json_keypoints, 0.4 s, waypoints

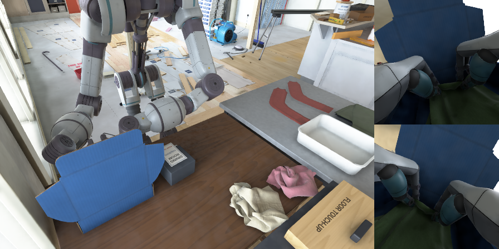R 599 -477 35, 47 21 -86, 88 -1 48, 0, tips 21 43 154, 26 63 155, 9 55 79. L 605 -390 38, 45 -37 -81, -87 0 -49, 0, tips 20 -48 155, 25 -67 156, 9 -55 79. Base. Camera 1116 -518 736, -63 47 -61, 58 82 3
{"right": {"points": [543.3, -502.6, 138.4, 590.7, -477.4, 30.6, 608.3, -477.6, 40.1], "thumb": [21.0, 42.7, 154.2], "index": [25.6, 62.9, 154.6], "middle": [8.7, 55.5, 79.3]}, "left": {"points": [551.3, -345.2, 135.0, 596.7, -390.0, 32.9, 614.2, -390.0, 42.6], "thumb": [20.3, -48.1, 154.6], "index": [24.6, -66.9, 155.7], "middle": [8.8, -55.4, 78.6]}, "base": [0.0, 0.0, 0.000]}

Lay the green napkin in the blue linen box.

{"right": {"points": [543.2, -502.6, 139.6, 587.5, -477.6, 30.0, 611.1, -478.0, 42.8], "thumb": [21.9, 40.0, 153.2], "index": [22.4, 81.2, 156.3], "middle": [8.7, 54.2, 91.3]}, "left": {"points": [550.9, -344.9, 136.1, 592.9, -389.6, 32.1, 616.6, -389.6, 45.2], "thumb": [21.5, -39.5, 153.4], "index": [22.8, -81.5, 156.3], "middle": [8.8, -54.8, 90.8]}, "base": [-0.3, -0.2, 0.000]}
